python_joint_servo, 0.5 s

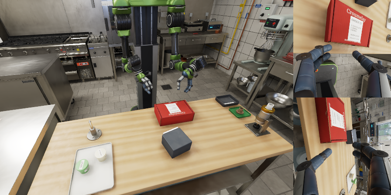R joints -7 -5 129 14 -104 -4, 534 -106 160, 81 35 -47, 50 0 86, 50, tips 0 -34 145, 12 33 147, -12 33 146. L joints 9 7 112 67 -92 101, 562 133 152, 37 -40 -84, 4 -89 45, 51, tips 0 34 146, 12 -33 146, -12 -36 147. Torso joints 640. Base. Camera 1319 -283 672, -80 16 -58, 20 98 -1
right.servo_j([-0.118, -0.085, 2.257, 0.239, -1.823, -0.062])
right.gripper.move(0.050)
right.move_thumb(0.000, -0.034, 0.145)
right.move_index(0.012, 0.033, 0.147)
right.move_middle(-0.012, 0.033, 0.146)
left.servo_j([0.164, 0.120, 1.958, 1.175, -1.601, 1.756])
left.gripper.move(0.051)
left.move_thumb(0.000, 0.034, 0.146)
left.move_index(0.012, -0.033, 0.146)
left.move_middle(-0.012, -0.036, 0.147)
torso.move(0.640)
base.move(0.000, 0.000, 0.000)

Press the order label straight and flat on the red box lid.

right.servo_j([-0.117, -0.084, 2.256, 0.239, -1.822, -0.062])
right.move_index(0.012, 0.033, 0.146)
left.servo_j([0.279, 0.086, 2.039, 1.233, -1.717, 1.768])
left.gripper.move(0.050)
left.move_index(0.012, -0.033, 0.147)
left.move_middle(-0.012, -0.033, 0.147)
